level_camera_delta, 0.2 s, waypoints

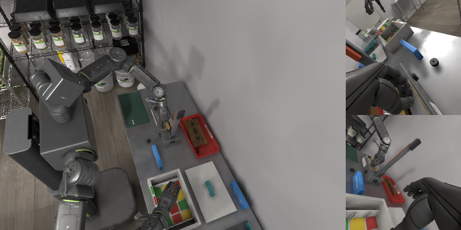R 41 936 266, 17 89 42, 34 -45 83, 81, tips 13 -11 103, 18 89 104, 3 89 105, -11 90 102, -24 88 86. L 3 1044 713, 0 100 2, -28 -2 96, 16, tips 14 -26 104, 21 -53 105, 5 -56 104, -9 -36 47, -18 -35 43. Base. Camera 1978, 5 80 59, 100 -7 0

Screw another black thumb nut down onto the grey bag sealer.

R501500500500500500500t500500500i500500500m500500500r500500500l500500500 L502500499497561500485t500491497i499506498m500503499r500500500l500500500 B500500500
